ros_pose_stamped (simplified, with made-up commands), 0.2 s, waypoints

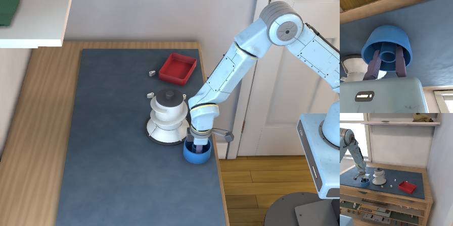R 561 62 45, 0 0 -100, -2 100 0, 33. Base. Camera 732 1052 1158, -5 -72 -69, -100 4 4
pose: {position: {x: 0.5612, y: 0.0618, z: 0.0454}, orientation: {x: -0.009, y: 1.000, z: 0.000, w: 0.002}}
gripper: {position: 0.0329}
base: {forward: 0.0000, left: 0.0000, turn_left: 0.000}

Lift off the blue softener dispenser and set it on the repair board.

pose: {position: {x: 0.5613, y: 0.0618, z: 0.0435}, orientation: {x: -0.009, y: 1.000, z: 0.001, w: 0.002}}
gripper: {position: 0.0479}
base: {forward: -0.0001, left: 0.0000, turn_left: 0.000}
